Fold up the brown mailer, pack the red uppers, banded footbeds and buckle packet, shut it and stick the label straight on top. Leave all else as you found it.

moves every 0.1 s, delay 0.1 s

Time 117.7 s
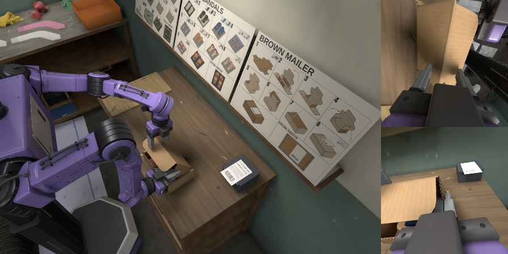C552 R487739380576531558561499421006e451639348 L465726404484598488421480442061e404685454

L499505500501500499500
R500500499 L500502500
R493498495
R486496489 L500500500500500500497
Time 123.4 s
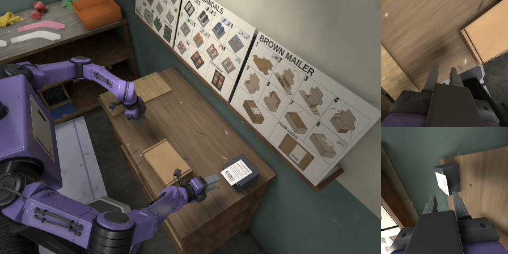C552 R525741369577539550467592478040e455656293 L444731440514599510485512402030e374690489

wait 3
R509508506501500498500
R519515512502500497494 L499499500
R526520517503501496500
R529518518503501497495
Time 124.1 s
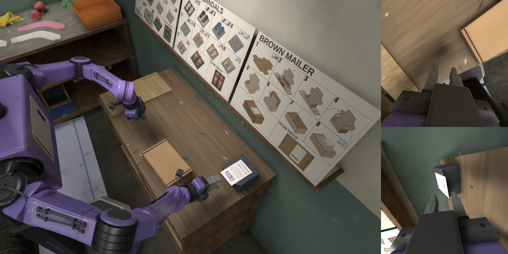C552 R529744372578537551470593480034e457660298 L443730440514599510485512402030e374690489

R527513518
R525507516501500499497 L500500500
R518502513500500499500
R512499508500500499474
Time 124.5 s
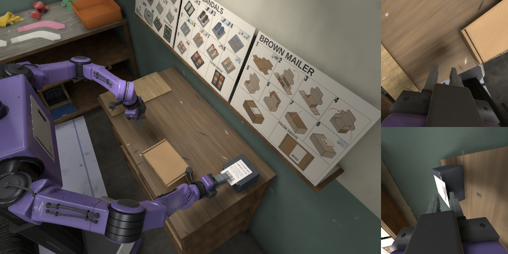C552 R537748377579534551471594482026e459665305 L444730440514599510485512402030e374690489

hold
R503499501
hold
R502500501
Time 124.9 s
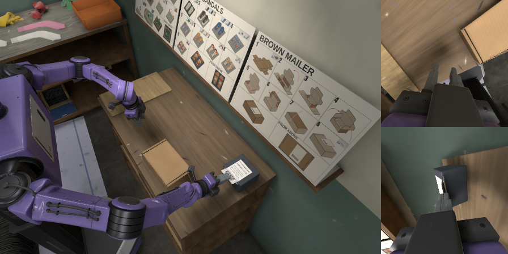C552 R539747378579534551472594482000e459666307 L443730440514599510485512402030e374690489

R502497501
R501493501
R500486500
R498479499
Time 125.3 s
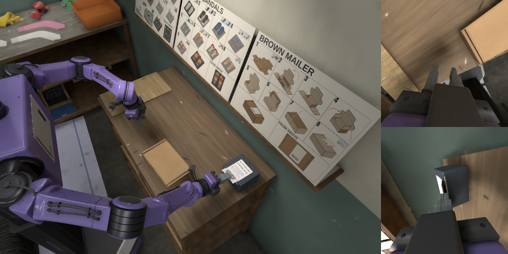C552 R539746378579534551472594482000e459665307 L444730440514599510485512402030e374690489

R492470497
R483466493
R472466494
R461472499500499500500
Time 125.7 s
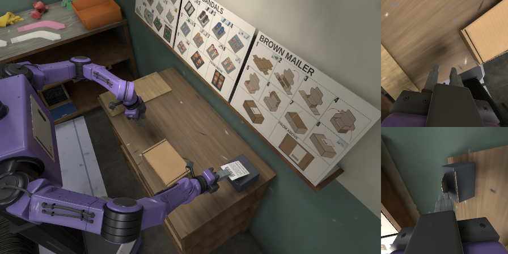C552 R535735377579534551472594482000e458656301 L444730440514599510485512402030e374690489

R448482506
R438489513500498500500
R431494516500497500500e496491492
R427496517e498495496
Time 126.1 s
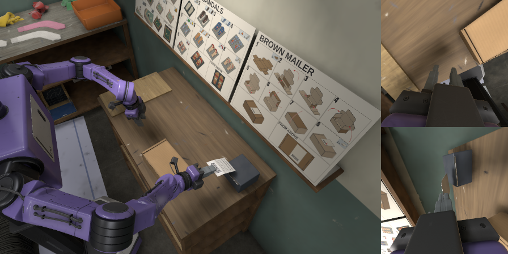C552 R517730380578534552472594481000e456650296 L444730440514599510485512402030e374690489

R422496518500497500500
R416496519500497500500
R413496520500497500500
R415497519500497500500
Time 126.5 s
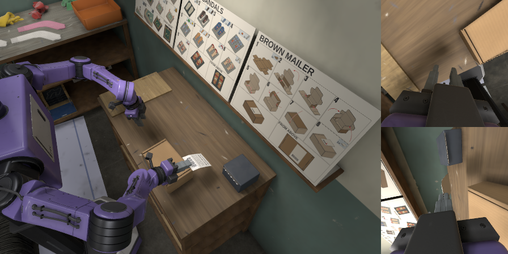C552 R491729385576534555472594480000e456649298 L444730440514599510485512402030e374690489

R427498516
R443498513500498500500
R464499508
R482499504
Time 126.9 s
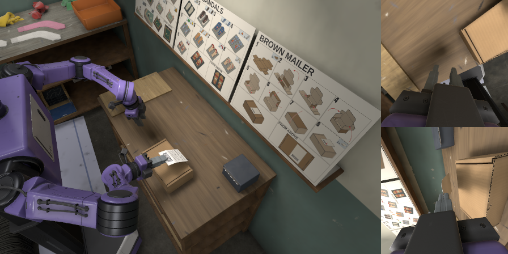C552 R472728390575534556473594479000e458651304 L444730440514599510485512402030e374690489

hold
R498500501
hold
hold
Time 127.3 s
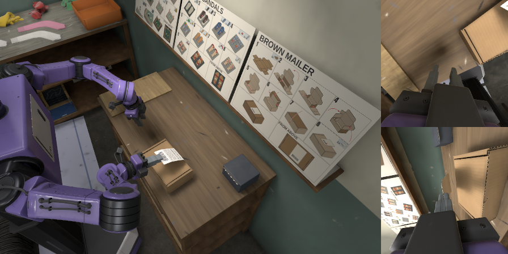C552 R469728390575534557473594479000e459651307 L444730440514599510485512402030e374690489

hold
R500505500 L516503485501508501500
R500510500 L533507470502517502500e534508470
R500515499 L548510457504524503500e546510456
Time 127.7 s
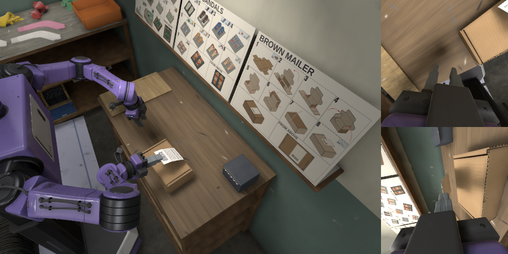C552 R469729390575534557473594479000e459651307 L446731438514599510481512403030e375690488

R502517499 L553512452504527503500e547510448
R501518499 L553511451504528502500e544506445
R500517500 L552511452504528502500e540502442
R497518498 L552510453504528501500e537497439
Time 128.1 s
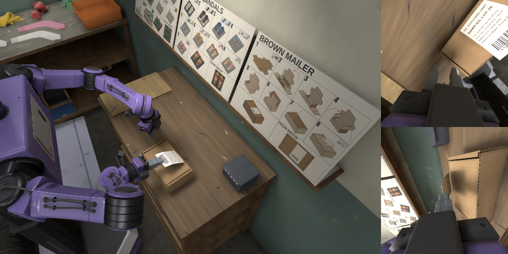C552 R469734390575534557473594479000e460655309 L463735423512599510453515413030e390693473

R495519497 L551511453504527501500e534492436
R494521495 L548514456503525501500e528489438
R494521495 L542517461503522501500e522488441
R495519496 L530523472502516500500
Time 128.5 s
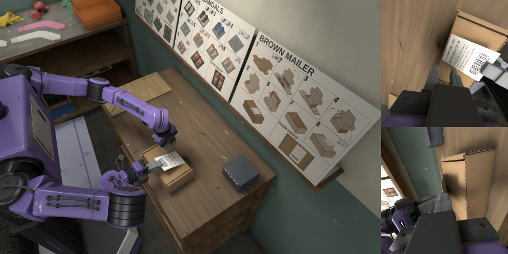C552 R468741389575534557473594479000e460661312 L480740407512599510428516433030e404690448

R495515498 L519528483502511499500
R496509499 L509528492
R498504500500499500512 L504525497
R499501500 L501517499
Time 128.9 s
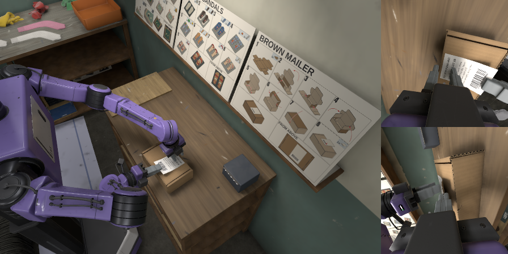C552 R467745388575534557473594479000e460664313 L485747403513599511422517440030e405689439

hold
hold
R501501499
R498500496
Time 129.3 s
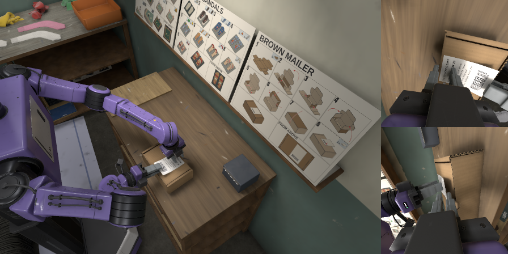C552 R466745388575534557473594479012e460664313 L485749402514598511422518440030e405689438

R492499492
R485498487 L501507500500500500500
R481497485
R485498488
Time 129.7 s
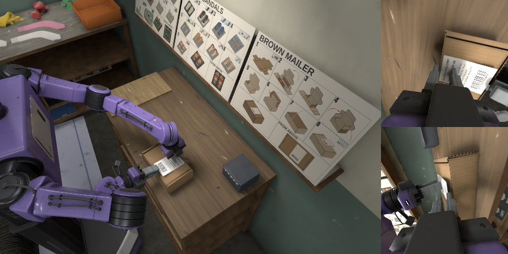C552 R463745386574534557473594479012e460664312 L485749402514598511422517440030e405689438

hold
hold
hold
hold
L501507501
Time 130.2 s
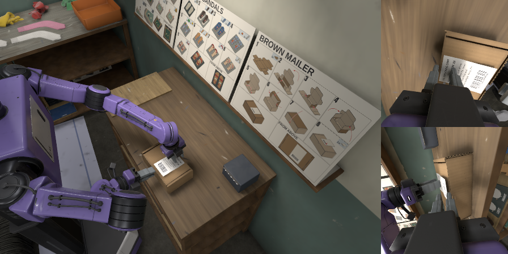C552 R460744383575534557473594479012e460664311 L485749402514599511422517440030e405689438

hold
R502501501
hold
hold
R502501500
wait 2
R511493481 L501499501
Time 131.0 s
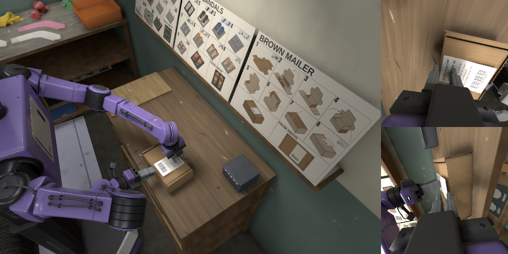C552 R460744383574534557473594479012e460665311 L485749402514599510422517440030e405689438

R521486463 L498493499e498502504
R531480449499501502500 L488492491e495507508
R535479447497500504500 L477495482e493512510
R541481453494501508500 L477504483e493513507
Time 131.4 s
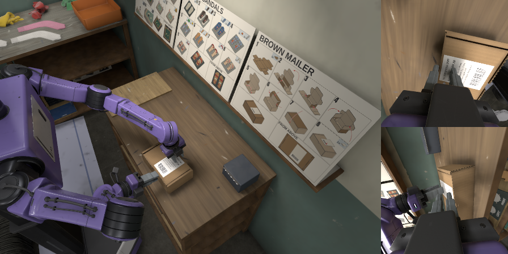C552 R467740372574535557472594478012e456653297 L484747401514599511422517440030e404691440

R547483461491500513506 L485512490
R554486467488501517500 L494512497
R559488469486501519506 L499507500
R561488469485501520500 L500498500
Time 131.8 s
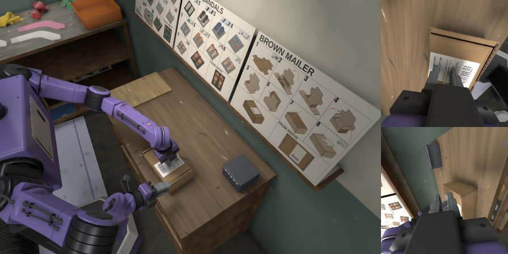C552 R482735359568550553460586469024e447633288 L479749398514598511422518440030e403693441

R559487470485502519506 L498492499
R542489478489501514500 L487491490
R522493488494501508500 L475494481e495509505
L475505482
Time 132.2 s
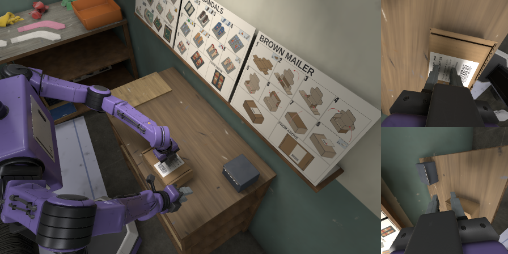C552 R499731351557569544444572458030e442621291 L477747396514598511422518440030e403693442

R501499499 L484512489
L494512497
L499507499
L500497500
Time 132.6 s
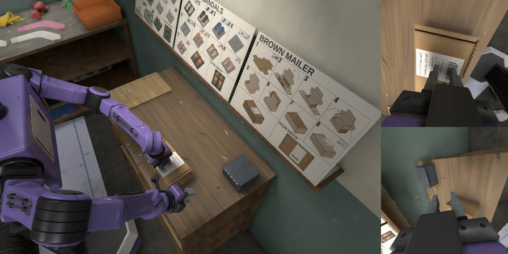C552 R500731350556571543443571458030e442621292 L472749392514598511422518440030e402695443

L499487501
L495471505e501494510
L489457511500500500503e500492519
L479455522e495494532
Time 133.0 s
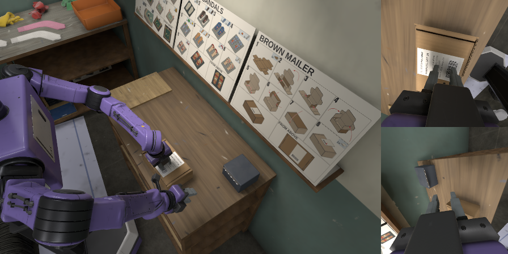C552 R500731350556571543443571458030e442621292 L471746393514598511422518440030e402694444

L471459534500500500507e490495545
L461465547e482494558
L454467556500500501509e475491566
L449469560e468487568
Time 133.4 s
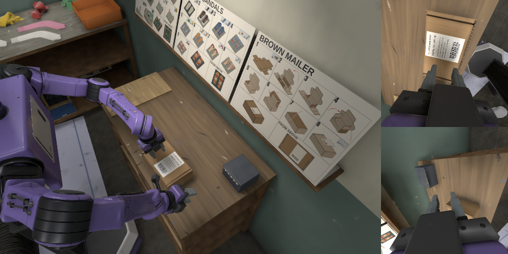C552 R500731350556571543443571458030e442621292 L463732401515598510422518440039e399693457

L449470559500500501508e465484563
L456474550e467483552
L465480539501500501504e472485540
L479488525e483489523
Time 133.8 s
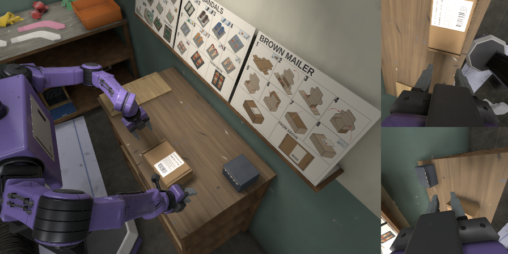C552 R500731350556571543443571458030e442621292 L446722422515598510422518440060e386688481

L489494513
hold
hold
hold
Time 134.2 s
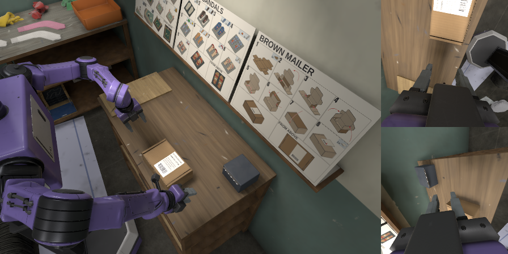C552 R500731350556571543443571458030e442621292 L442719426515598510422518440060e383686484

hold
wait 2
R498499500
hold
hold
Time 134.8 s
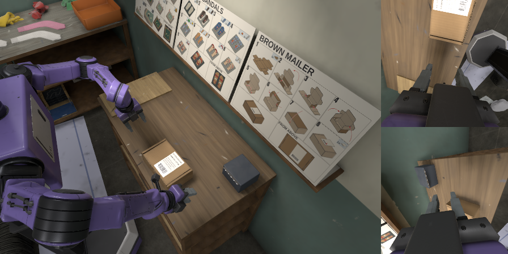C552 R500731350556571543443571458030e442621292 L442719426514598511422518440060e383686484

hold
hold
L519508491
L538516481500500501494e523513469
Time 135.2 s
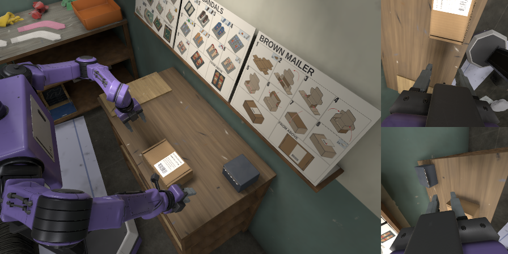C552 R500731350556571543443571458030e442620292 L443720426514598511422518440060e384686483

L554523473e532517454
L560525470500500500494e532516448
L561525469e530512445
L560525470500500499493e528507443
